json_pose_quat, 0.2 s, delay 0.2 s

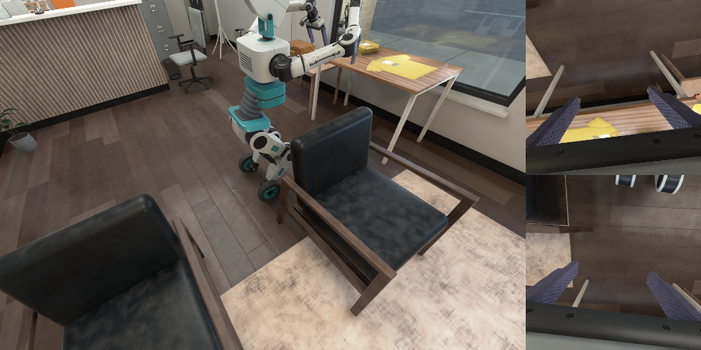R 530 -146 246, 0 0 -100, 0 100 0, 128. L 568 160 261, 42 4 -91, -9 100 0, 128. Base. Camera -555 -1228 752, 27 64 -72, 89 -46 -7
{"right": {"position": [0.530, -0.146, 0.246], "rotation": [0.000, 0.001, 1.000, 0.000], "gripper": 0.128}, "left": {"position": [0.568, 0.160, 0.261], "rotation": [0.218, -0.044, 0.975, 0.008], "gripper": 0.128}, "base": [0.000, 0.000, 0.000]}

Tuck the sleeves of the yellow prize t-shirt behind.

{"base": [0.127, 0.000, 0.004]}
